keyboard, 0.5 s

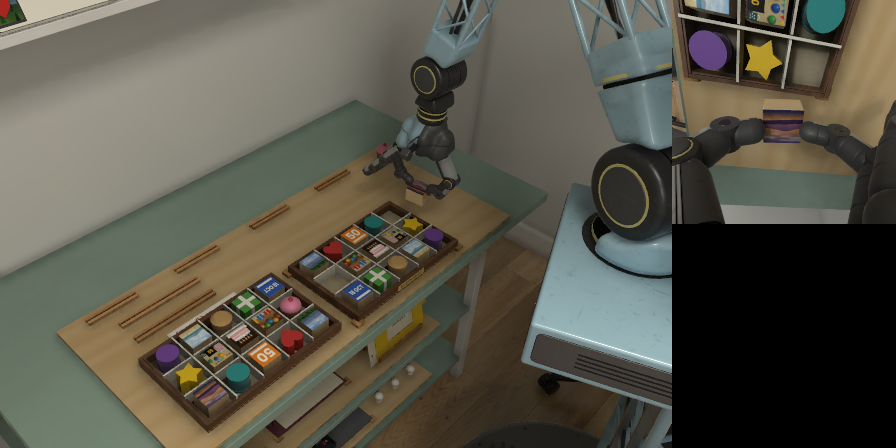R 197 896 1234, -4 100 3, -79 -5 61, 34, tips 0 -31 158, 30 116 165, 0 26 160, -30 115 165. Base. Camera 987, 1 63 78, 100 -2 0

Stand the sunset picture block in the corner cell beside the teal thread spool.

> a31 f2 s12 q39 j1 x3 index 0 1 0
